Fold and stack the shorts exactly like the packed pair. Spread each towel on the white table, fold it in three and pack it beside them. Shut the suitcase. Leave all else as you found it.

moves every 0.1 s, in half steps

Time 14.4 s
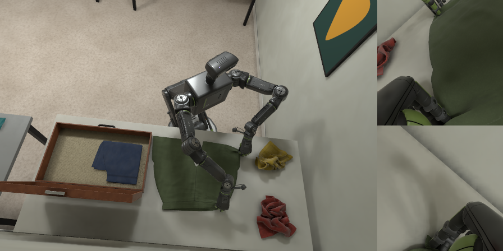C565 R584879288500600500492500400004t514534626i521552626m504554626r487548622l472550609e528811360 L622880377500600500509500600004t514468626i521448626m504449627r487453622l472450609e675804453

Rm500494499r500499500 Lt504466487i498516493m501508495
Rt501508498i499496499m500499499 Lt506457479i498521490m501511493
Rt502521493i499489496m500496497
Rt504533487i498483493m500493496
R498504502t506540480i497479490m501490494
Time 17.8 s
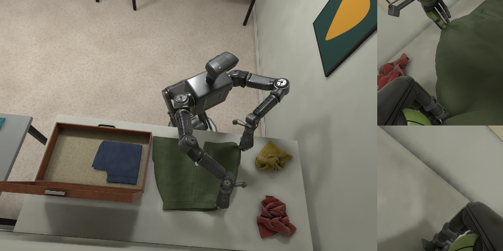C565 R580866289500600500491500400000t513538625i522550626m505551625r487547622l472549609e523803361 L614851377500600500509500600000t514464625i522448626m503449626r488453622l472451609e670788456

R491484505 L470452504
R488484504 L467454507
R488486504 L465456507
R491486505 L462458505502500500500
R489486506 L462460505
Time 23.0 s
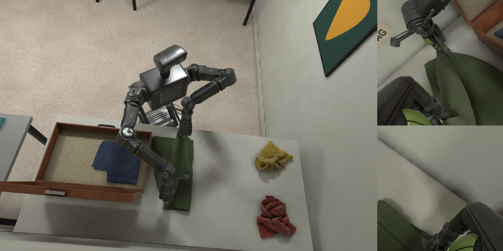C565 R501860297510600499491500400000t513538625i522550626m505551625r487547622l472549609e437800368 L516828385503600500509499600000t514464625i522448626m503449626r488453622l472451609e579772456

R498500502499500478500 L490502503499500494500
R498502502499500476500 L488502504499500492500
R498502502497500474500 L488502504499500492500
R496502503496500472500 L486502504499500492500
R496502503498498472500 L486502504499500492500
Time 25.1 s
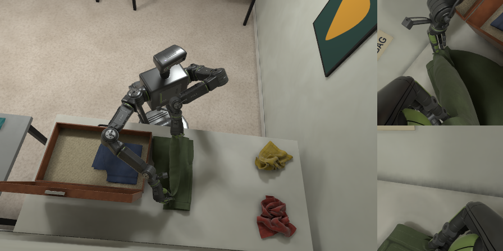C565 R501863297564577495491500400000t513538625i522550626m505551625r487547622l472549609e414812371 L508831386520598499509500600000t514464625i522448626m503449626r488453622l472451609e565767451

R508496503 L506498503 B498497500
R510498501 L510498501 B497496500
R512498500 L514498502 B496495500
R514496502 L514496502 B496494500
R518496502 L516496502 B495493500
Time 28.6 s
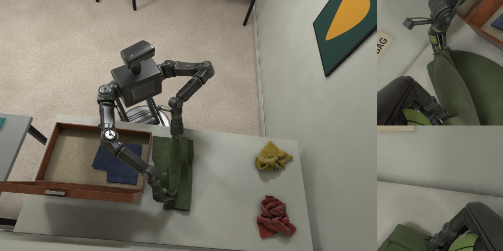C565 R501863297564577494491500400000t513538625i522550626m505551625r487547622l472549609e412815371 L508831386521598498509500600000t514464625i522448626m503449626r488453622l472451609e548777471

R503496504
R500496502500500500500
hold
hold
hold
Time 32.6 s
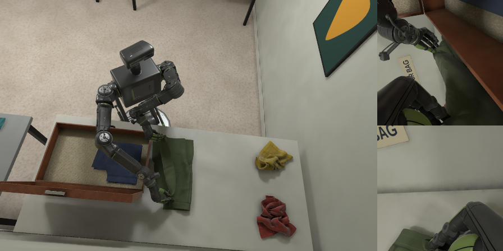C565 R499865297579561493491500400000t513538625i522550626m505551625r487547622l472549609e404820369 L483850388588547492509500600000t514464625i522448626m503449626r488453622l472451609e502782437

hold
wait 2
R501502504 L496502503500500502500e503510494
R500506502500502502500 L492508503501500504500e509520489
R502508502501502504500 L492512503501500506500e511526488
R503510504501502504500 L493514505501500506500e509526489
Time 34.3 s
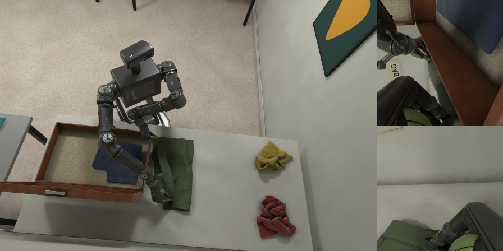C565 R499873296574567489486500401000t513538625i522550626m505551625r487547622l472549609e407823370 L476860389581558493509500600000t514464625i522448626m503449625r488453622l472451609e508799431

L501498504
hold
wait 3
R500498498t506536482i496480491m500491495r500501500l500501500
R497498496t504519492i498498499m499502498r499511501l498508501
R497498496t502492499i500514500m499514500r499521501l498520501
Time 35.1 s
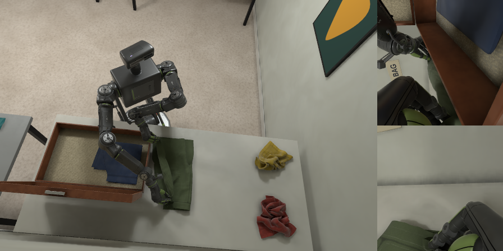C565 R499873296574567490486500401000t513539625i522551626m505552625r487550622l471551610e408823370 L476860389580559493509500600000t514464625i522448626m503450625r488453622l472451609e508799431

R495498495t502479500i500522500m499519500r500522500l501525500
R497496496500500502500t502476500i499521499m500515500r501514499l502518499
R498496500501500504500t501485500i499514499m500512500r501509499l502509499
R498494500t500496500i499505500m500506500r500506500l501504499
R498494498500500502500i500501500r500504500
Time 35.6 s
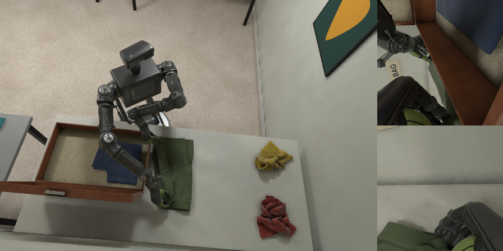C565 R498873294573568490486500401043t515517624i521575625m504574625r487574622l472577609e408823370 L476860389580559493509500600000t514464625i522448626m503449625r488453622l472451609e508798431

R498494498501500504500t500501500l500501500
R498494500
R498492502500500502500
R498492502501500504500
R496492501
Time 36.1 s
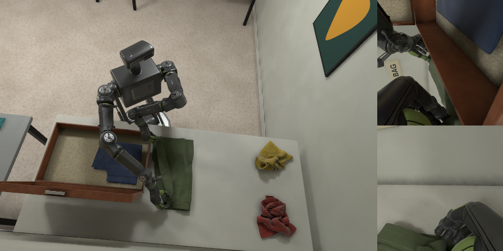C565 R497872293571570490486500401042t515518624i521575625m504575625r487575622l472578609e409822370 L476860389580559493509500600000t514464625i522448626m503449625r488453622l472451609e508798431

R498492500500500502500
R496492503500502502500
R499492504499500504500
hold
R501496504500500500500
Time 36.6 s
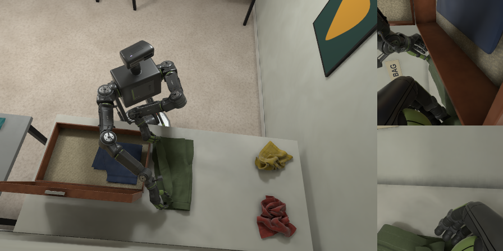C565 R496871293569572490486500401042t515518624i521575625m504575625r487575622l472578609e409821370 L476860389580559493509500600000t514464625i522448626m503449625r488453622l472451609e508798431

hold
hold
hold
R497480504501498508500
R495464509502496516500
R496452513501496520500
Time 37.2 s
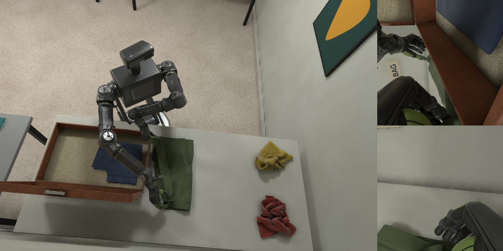C565 R495866294564577492488500401042t515518624i521575625m504575625r487575622l472578609e409818370 L476860389580559493509500600000t514464625i522448626m503449625r488453622l472451609e508798431

R496452519501496522500
R497448523503494522500
R496444529503496522500
R495440537501498524500
R496436545501500524500
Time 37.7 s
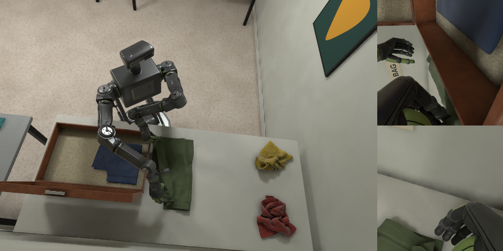C565 R493852301546589495491500400042t515518624i521575625m504575625r487575622l472578609e410807372 L476860389581559493509500600000t514464625i522448626m503449625r488453622l472451609e508798431

R498434557503500524500
R499434567503500526500
R500438573501500526500
R500440577501500526500
R500446577503500526500
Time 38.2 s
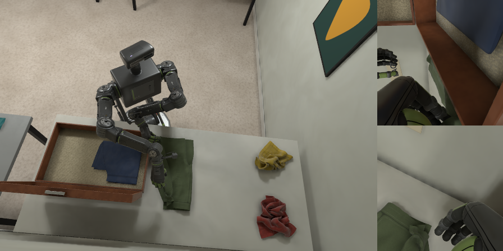C565 R492836320524597497491499400042t515518624i521575625m504575625r487575622l472578609e412792376 L476860389581559493509500600000t514464625i522448626m503449625r488453622l472451609e508798431

R500454577503500522500
R500462575502500518500e511458523 L500498502
R498466573502500516500e507460523
R497468571502500514500
R497472571502500512500
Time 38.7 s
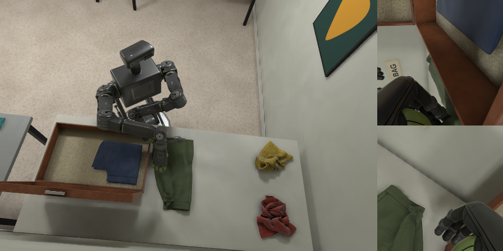C565 R491827339509600499491500400042t515518624i521575625m504575625r487575622l472578609e414781383 L476860389580559493509500600000t514464625i522448626m503449625r488453622l472451609e508798431

R497476569501500510500
R499480567501498510500
R500484563501498510500
R499488555501500508500
R498492533
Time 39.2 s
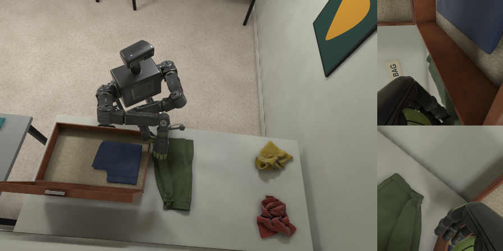C565 R490823355501600499491499400042t515518624i521575625m504575625r487575622l472578609e415775387 L476860389580559493509500600000t514464625i522448626m503449625r488453622l472451609e508798431

hold
R500498502500500502500
hold
hold
R497504490500500498500t500494500i500506500m500506500r500506500l500506500 L506490503499500508500e525512503
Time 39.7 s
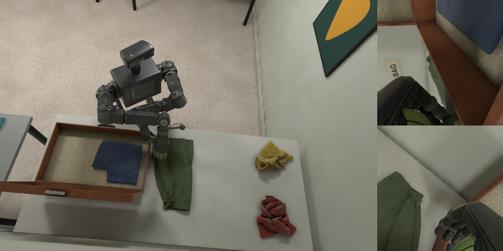C565 R490823355500600500491500400042t515518624i521576625m504575625r487576622l472578609e415774387 L476860389580559493509500600000t514464625i522448626m503449625r488453622l472451609e508798431

R493512475t500491500i500509500m500509500r500510500l501507500 L512480500500500516500e547526506
R489518465500500498500m500508500r500508500 L516476500501500522500e556526511
R487518461500500498500l500504500 L518476500503500524500e557514517
R484518458499500496500 L520474499503500524500
R482520456499500496500 L520474499501500526500
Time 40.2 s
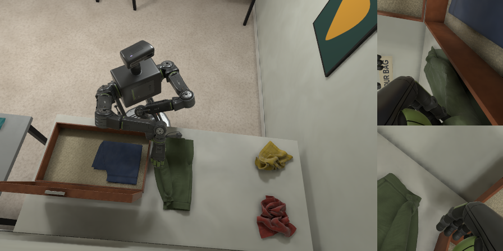C565 R486829344503600500491500400060t515509624i521584625m504584625r487585622l472587609e412778384 L480854388566575494509500600000t514464625i522448626m503449625r488453622l472451609e522803434

R482522456499500496500 L522474499502500528500
R482524454499500496500 L524474499502500530500
R480526454499500496500 L524474497502498530500
R478524455 L524476497502498530500
R476524457499500496500 L522476497502500530500
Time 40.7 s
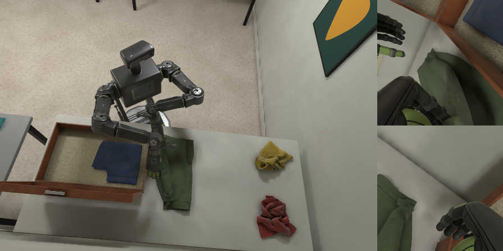C565 R481836331506600500491500400060t515509624i521584625m504584625r487585622l472587609e407784379 L486849387542591496509500600000t514464625i522448626m503449625r488453622l472451609e537805442

R476522459 L522476497502500528500
R477522463498500498500 L522480497503500526500
R477520465498500498500 L520482497503500524500
R480518468500500498500 L518484498501500522500e527526521
R483516476500500498500 L516488498500500518500
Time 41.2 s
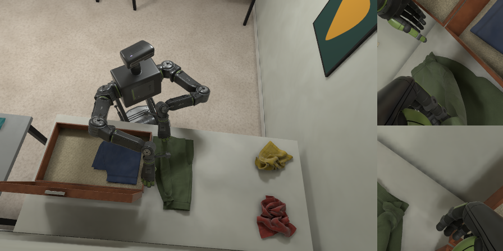C565 R475842321508600500491500400060t515509624i521584625m504584625r487585622l472587609e402789376 L490845386520598498509500600000t514464625i522448626m503449625r488453622l472451609e547810450

R490508487 L510492499502500512500
L502494502501500504500
hold
hold
hold
hold
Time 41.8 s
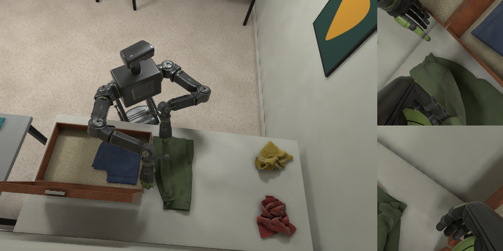C565 R474843319508600499491500400060t515509624i521584625m504584625r487585622l472587609e401790376 L491844385517598499509500600000t514464625i522448626m503449625r488453622l472451609e548812451

L500498502 B503504500
B510514500
B520526500
B528536500
B532542500
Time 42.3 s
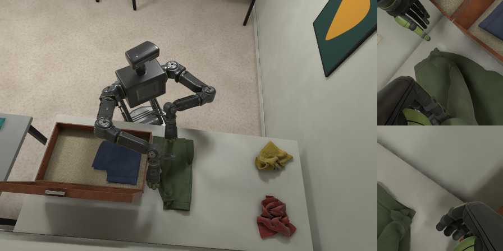C565 R486843318509600499491500400060t515509624i521584625m504584625r487585622l472587609e414790374 L503844384518598498509500600000t514464625i522448626m503449626r488453622l472451609e561812450

B532543500
B527537500
B520526500
B510513500
hold
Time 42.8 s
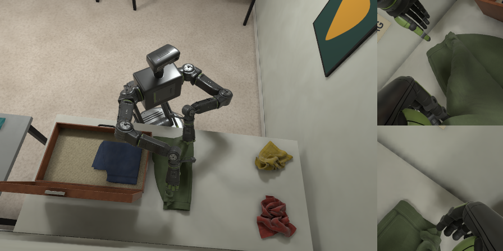C565 R509843316508600499491500400060t515509624i521584625m504584625r487585622l472587609e434790372 L526844382517599498509500600000t514464625i522448626m503449626r488453622l472451609e582811447

hold
hold
hold
hold
hold
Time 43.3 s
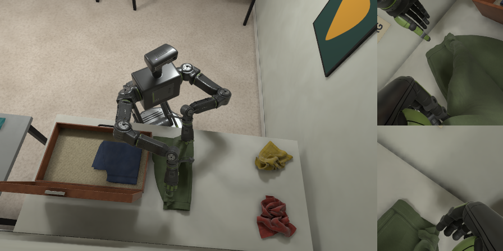C565 R507843316508600499491500400060t515509624i521584625m504584625r487585622l472587609e435790372 L524844382517598499509500600000t514464625i522448626m503449626r488453622l472451609e582812447

hold
hold
hold
R500498502 L500498502
R500502500
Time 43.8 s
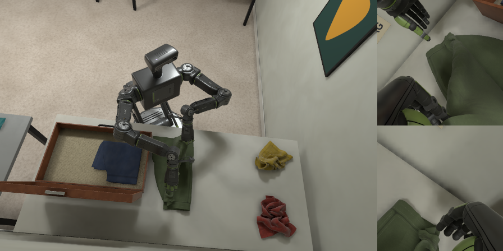C565 R507843316509600499491500400060t515509624i521584625m504584625r487585622l472587609e435790372 L524844382517598498509500600000t514464625i522448626m503449626r488453622l472451609e582812447

R496516486
R488532469500500502500
R484544458
R482550454500500502500
R481552452
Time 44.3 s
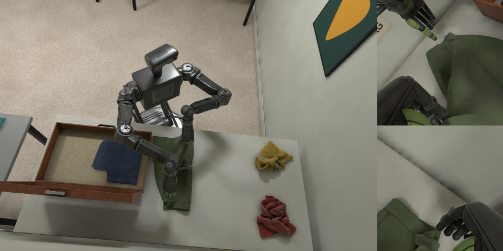C565 R504853307507600500491500400060t515509624i521584625m504584625r487585622l472587609e436797370 L524844382517598499509500600000t514464625i522448626m503449626r488453622l472451609e582812447

R483550452498500502500
R484544456498500502500
R487536465
R493520481
hold
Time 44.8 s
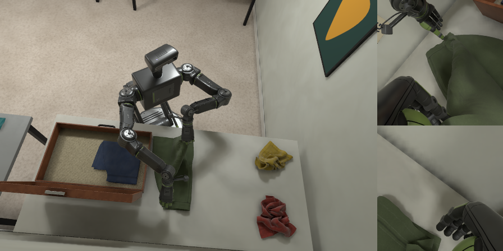C565 R500864296506600500491500400060t515509624i521584625m504584625r487585622l472587609e439805368 L524844381517598499509500600000t514464625i522448626m503449626r488453622l472451609e582812447

R501496504
hold
hold
R500502502
R500506502
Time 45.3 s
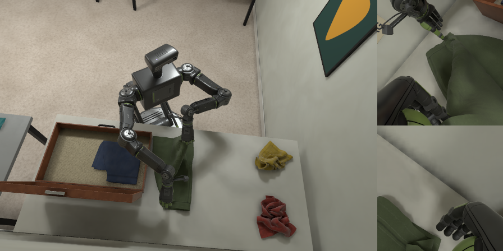C565 R500865296506600499491500400060t515509624i521584625m504584625r487585622l472587609e439805368 L524844382517598499509500600000t514464625i522448626m503449626r488453622l472451609e582812447

R503510504
R503510504
R501508504500500502500
R500508502
R502508502
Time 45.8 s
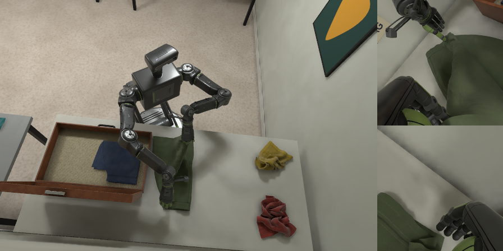C565 R500868296505600500491500400060t515509624i521584625m504584625r487585622l472587609e440807368 L524844382517598499509500600000t514464625i522448626m503449626r488453622l472451609e582812447

R500508502
R500508502
R500508502
R501508504
R501508504
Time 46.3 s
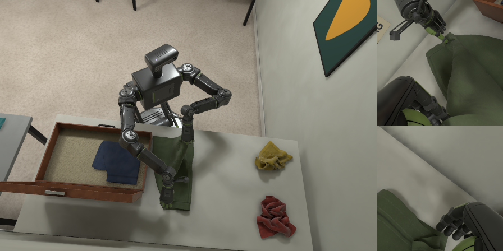C565 R501871296505600500491500400060t515509624i521584625m504584625r487585622l472587609e440808367 L524844382517598499509500600000t514464625i522448626m503449626r488453622l472451609e582812447

R500510502
R500508502
R500508502
R502508502
R503508504
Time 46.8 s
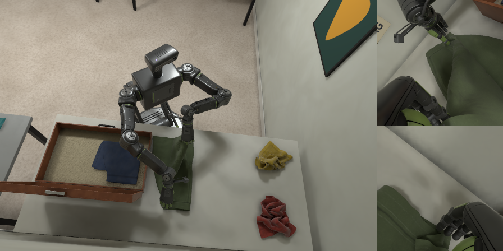C565 R501874296505600500491500400060t515509624i521584625m504584625r487585622l472587609e441810367 L524844382517598499509500600000t514464625i522448626m503449626r488453622l472451609e582812447

R501508504
R501510504
R500508502
R500504502
hold
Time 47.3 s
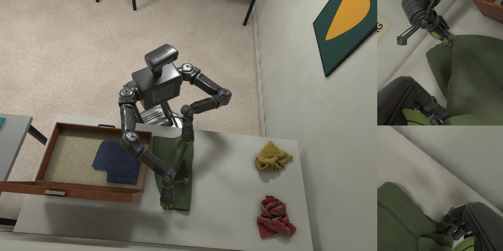C565 R501877296505600500491500400060t515509624i521584625m504584625r487585622l472587609e441811367 L524844382517598499509500600000t514464625i522448626m503449626r488453622l472451609e582812447

hold
Rt500506500i500496500m500495500r500495500l500496500
Ri500495500
Rt500506500i500495500m500495500r500495500l500496500
Rt500504500i500495500m500495500r500495500l500496500
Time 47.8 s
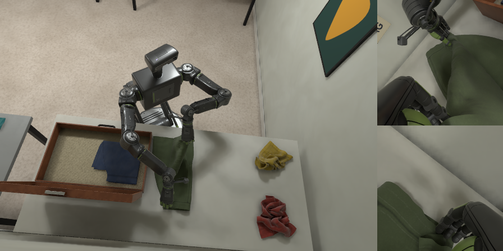C565 R501877296505600500491500400049t515515624i521579625m504579625r487579622l472582609e441811367 L524844382517598499509500600000t514464625i522448626m503449626r488453622l472451609e582812447

Rt500504500i500495500m500495500r500495500l500496500
Rt500504500i500495500m500495500r500495500l500496500
Rt500504500i500495500m500495500r500495500l500496500
Rt500504500i500495500m500495500r500495500l500496500
Rt500504500i500495500m500495500r500495500l500496500
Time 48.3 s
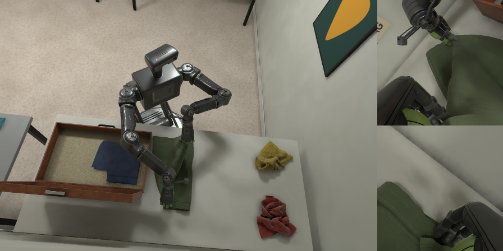C565 R501877296505600500491500400036t516520624i521571626m504571625r487571622l472575609e441811367 L524844382517598499509500600000t514464625i522448626m503449626r488453622l472451609e582812447

Rt500504500i500494500m500495500r500495500l500496500
Rt499505500i500494500m500495500r500495500l500496500
Rt499505500i500494500m500495500r500495500l500495500
Rt500505500i500494500m500495500r500495500l500495500
Rt500506500i500494500m500495500r500495500l500495500
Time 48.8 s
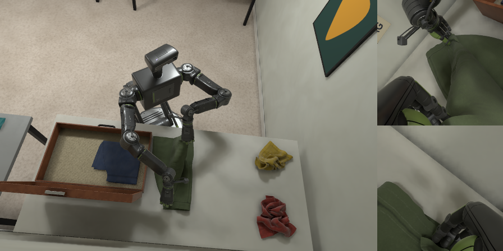C565 R501877296505600500491500400022t515525625i521562626m504564626r487563622l472568609e441811367 L524844382517598499509500600000t514464625i522448626m503449626r488453622l472451609e582812447

Rt500506500i500494500m500495500r500495500l500494500
Rt500506500i500494500m500494500r500495500l500494500
Rt500507500i500493500m500494500r500494500l500494500
Rt500508499i500493499m500494499r500494500l500494500
Rt500509499i500492498m500494499r500494500l501494500
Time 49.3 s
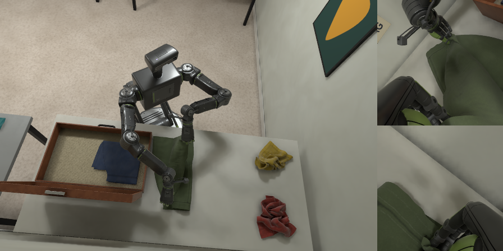C565 R501877296505600500491500400008t515532625i521554626m504555625r487555622l472558610e441811367 L524844382517598499509500600000t514464625i522448626m503449626r488453622l472451609e582812447

Rt500509499i500492498m500494500r500494500l501494500
Rt500508499m500495500r500494500l500494500
Rt500503499m500495500r500495499l500494500
Rt501511497m500498499
Rt502525492i498489496m501495497
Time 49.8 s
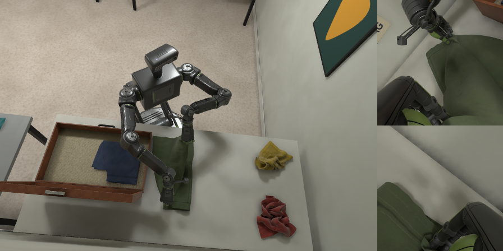C565 R501877296505600500491500400001t515534625i522551626m504550626r487548621l472550610e441811367 L524844382517598499509500600000t514464625i522448626m503449626r488453622l472451609e582812447

Rt504536484i497482492m501492495
Rt505539480i497479490m501490494
Rt505539480i497479490
hold
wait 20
R504482503500500502500 L508494503500500502500
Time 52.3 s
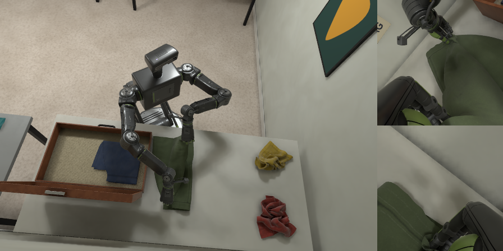C565 R501877296505600500491500400000t515536625i522551626m504550625r487547621l472550610e441811367 L524844382517598499509500600000t514464625i522448626m503449626r488453622l472451609e582812447

R508466503501500504500 L516488502501500504500
R516456502499500506500 L522484501501500504500
R520454501499500506500m501490495 L525484503501500504500
R524452501501500504500 L525482503499500506500
R526454500500500502500 L525482503499500506500
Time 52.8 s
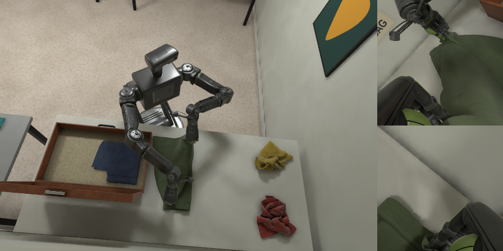C565 R506865295501600500491500400000t515536625i522551626m503549625r487547621l472550610e448808369 L530840381513599499509500600000t514464625i522448626m503449625r488453622l472451609e585812451

R530458500 L524482501501500504500
R532462500 L522482501501500504500
R532466500 L522484501501500504500
R528474500 L518488502501500504500
R516484500 L508492503
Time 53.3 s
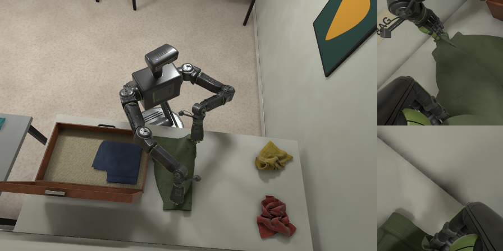C565 R515857295500600500491500400000t515536625i522551626m503549625r487547621l472549610e459807372 L536837381509600500509500600000t514464625i522448626m503449625r488453622l472451609e588812455

R504492501
hold
hold
hold
L500498502
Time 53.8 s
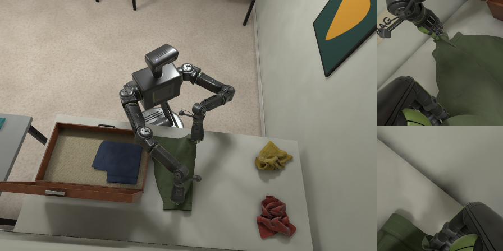C565 R515857295500600500491500400000t515536625i522551626m503549625r487547621l472549610e461808373 L536837381509600499509500600000t514464625i522448626m503449625r488453622l472451609e588812455

hold
hold
hold
R500494514500498500500 L500488514500500502500
R501490526500496500500 L501478526501500506500
R500484532500494500500 L503472536499500506500
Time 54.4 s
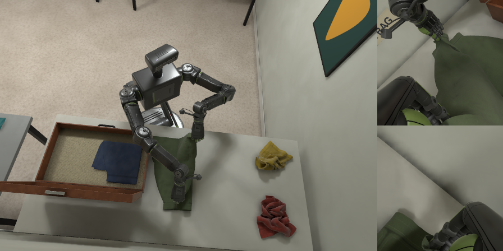C565 R515856297500600500493500400000t515536625i522551626m503549625r487547621l472549610e458805372 L536835384507600500509500600000t514464625i522448626m503449625r488453622l472451609e589811457

R501484536500494500500 L503470540501500506500
R501484536500494500500 L503468540501500506500
R501486536500492500500 L505468538501500506500
R500488532 L505472536501500506500
R500488526500496500500 L504476530501500506500
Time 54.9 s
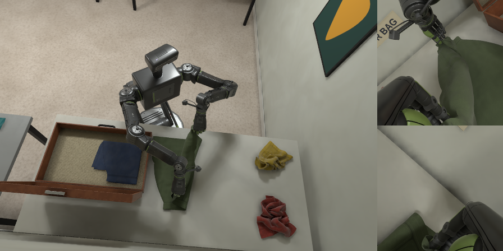C565 R516853306500600499498499400000t515536625i522551626m503549625r487547621l472549610e450799371 L537827394501600500509500600000t514464625i522448626m503449625r488453622l472451609e593809463

R500492518 L500484518
hold
hold
hold
hold
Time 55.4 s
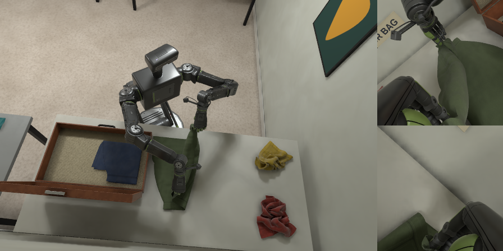C565 R516852308500600500500500400000t515536625i522551626m503549625r487547621l472549610e448798371 L538826396500600500509500600000t514464625i522448626m503449625r488453622l472451609e594809465

hold
hold
hold
hold
B502502500
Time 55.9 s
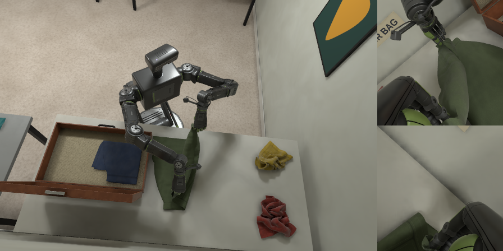C565 R516852308500600500500500400000t515536625i522551626m503549625r487547621l472549610e448798371 L538826396500600500509500600000t514464625i522448626m503449625r488453622l472451609e593809464

B508507500
B518515500
B528524500
B536532500
B542537500
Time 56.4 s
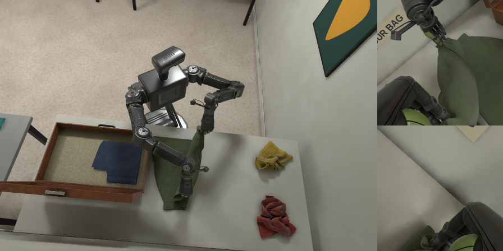C565 R530852304501600500500500400000t515536625i522551626m503549625r487547621l472549610e463799367 L551825391500600500509500600000t514464625i522448626m503449625r488453622l472451609e608809460

B546540501
B546540501
B545539500
B542536500
B537532500
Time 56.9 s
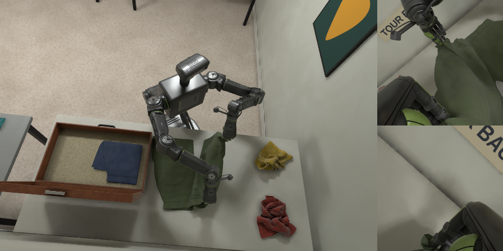C565 R562852293500600500500500400000t515536625i522551626m503549625r487547621l472549610e494798356 L583826381500600500509500600000t514464625i522448626m503449625r488453622l472451609e639809450

B529525500
B520517500
B510509500
hold
hold
